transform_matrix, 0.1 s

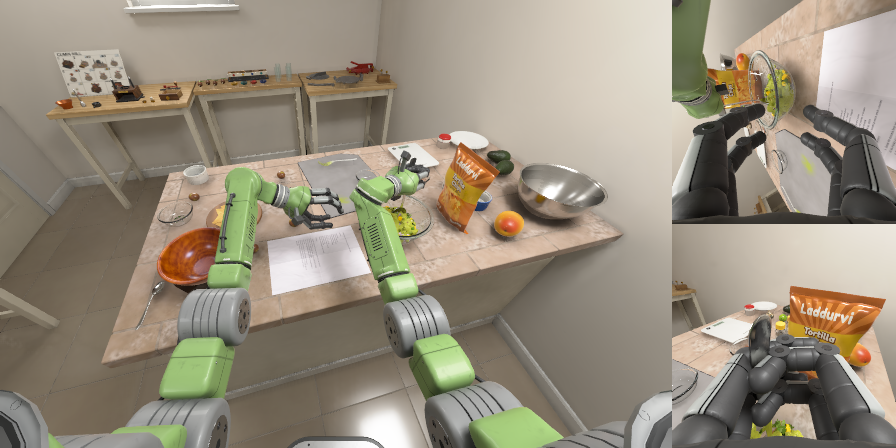R 775 -263 214, 67 -73 -16, -73 -68 7, 0, tips 20 24 117, 18 -12 82, -18 -17 85, -18 15 115. L 659 10 149, 18 -83 -53, -11 52 -85, 42, tips 19 29 147, 18 -29 147, -18 -29 147, -18 29 147. Base. Head 0 45. Camera 117 0 647, 71 0 -71, 0 -100 0
right matrix: 0.164 -0.726 0.668 0.775 -0.072 -0.684 -0.726 -0.263 0.984 0.071 -0.164 0.214; gripper: 0.000; thumb: 0.020 0.024 0.117; index: 0.018 -0.012 0.082; middle: -0.018 -0.017 0.085; ring: -0.018 0.015 0.115
left matrix: -0.978 -0.111 0.176 0.659 -0.208 0.520 -0.829 0.010 0.001 -0.847 -0.531 0.149; gripper: 0.042; thumb: 0.019 0.029 0.147; index: 0.018 -0.029 0.147; middle: -0.018 -0.029 0.147; ring: -0.018 0.029 0.147
base: 0.000 0.000 0.000
head: 0.000 0.780

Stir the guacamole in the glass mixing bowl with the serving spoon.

right matrix: 0.258 -0.717 0.648 0.748 -0.106 -0.688 -0.718 -0.254 0.960 0.117 -0.254 0.208; thumb: 0.020 0.032 0.106; index: 0.018 -0.018 0.080; middle: -0.018 -0.019 0.090; ring: -0.018 0.023 0.103
left matrix: -0.978 -0.111 0.177 0.659 -0.209 0.520 -0.828 0.011 0.000 -0.847 -0.531 0.149; thumb: 0.019 0.028 0.147; ring: -0.018 0.028 0.147
